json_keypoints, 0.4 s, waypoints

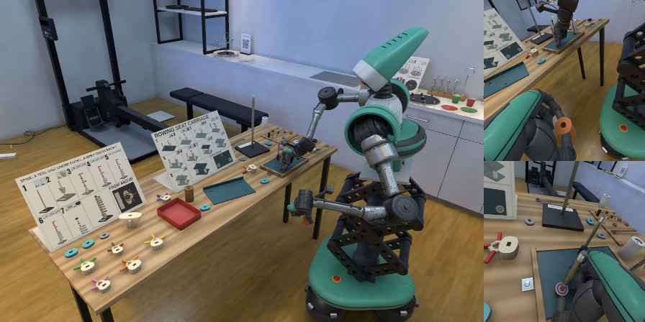R 474 6 31, 26 22 -94, 64 -77 0, 18, tips 16 23 107, 17 70 107, 6 43 74, -9 40 65, -21 39 59. L 208 400 77, -24 -25 -94, -71 71 0, 12, tips 17 -28 107, 17 -64 109, 6 -45 63, -10 -43 56, -22 -42 51. Base. Camera -54 1468 940, 40 -77 -49, -89 -46 1
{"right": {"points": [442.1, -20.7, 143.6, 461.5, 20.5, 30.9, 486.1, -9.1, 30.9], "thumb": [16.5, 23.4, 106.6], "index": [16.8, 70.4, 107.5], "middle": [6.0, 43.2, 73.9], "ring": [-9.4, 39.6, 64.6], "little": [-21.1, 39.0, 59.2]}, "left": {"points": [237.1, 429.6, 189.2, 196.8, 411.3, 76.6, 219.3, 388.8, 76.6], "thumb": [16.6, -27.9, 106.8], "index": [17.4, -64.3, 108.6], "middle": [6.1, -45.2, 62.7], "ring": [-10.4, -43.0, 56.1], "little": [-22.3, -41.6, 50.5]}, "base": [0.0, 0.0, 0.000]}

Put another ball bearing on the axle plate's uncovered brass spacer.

{"right": {"points": [434.9, -27.4, 163.9, 454.2, 13.9, 51.2, 479.0, -15.9, 51.2], "thumb": [16.4, 23.7, 106.2], "index": [17.1, 70.4, 107.3], "middle": [5.7, 43.2, 73.7], "ring": [-9.4, 39.6, 66.3], "little": [-20.8, 39.1, 59.3]}, "left": {"points": [237.0, 429.5, 189.4, 200.9, 407.0, 76.7, 215.1, 392.9, 76.8], "thumb": [17.0, -34.6, 103.7], "index": [18.9, -55.0, 104.3], "middle": [6.1, -44.5, 62.5], "ring": [-10.7, -42.4, 55.8], "little": [-22.0, -41.6, 50.4]}, "base": [0.0, 0.1, 0.000]}
